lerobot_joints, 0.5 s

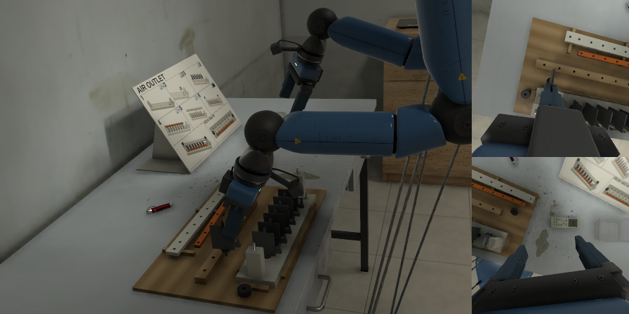R joints 2 -18 128 0 -85 146, 407 -225 217, 42 -1 -91, 48 -85 23, 94. L joints 7 -18 110 2 -69 -5, 407 249 114, 39 1 -92, 4 -100 0, 2. Torso joints 788. Base. Camera 40 1060 645, 36 -85 -39, -93 -34 -10
{"right_j1.pos": 2.0, "right_j2.pos": -18.1, "right_j3.pos": 128.1, "right_j4.pos": 0.4, "right_j5.pos": -85.2, "right_j6.pos": 146.2, "right_grip.pos": 100, "left_j1.pos": 7.2, "left_j2.pos": -18.0, "left_j3.pos": 110.1, "left_j4.pos": 2.1, "left_j5.pos": -69.4, "left_j6.pos": -5.1, "left_grip.pos": 2, "t1.pos": 787.8, "forward.pos": 0.0, "left.pos": 0.0, "turn_left.pos": 0.0}

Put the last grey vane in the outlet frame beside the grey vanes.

{"right_j1.pos": 1.9, "right_j2.pos": -18.0, "right_j3.pos": 128.0, "right_j4.pos": 0.4, "right_j5.pos": -85.3, "right_j6.pos": 146.2, "right_grip.pos": 100, "left_j1.pos": 8.0, "left_j2.pos": -28.2, "left_j3.pos": 113.1, "left_j4.pos": 3.7, "left_j5.pos": -62.0, "left_j6.pos": -9.0, "left_grip.pos": 0, "t1.pos": 787.9, "forward.pos": 0.0, "left.pos": 0.1, "turn_left.pos": 0.0}
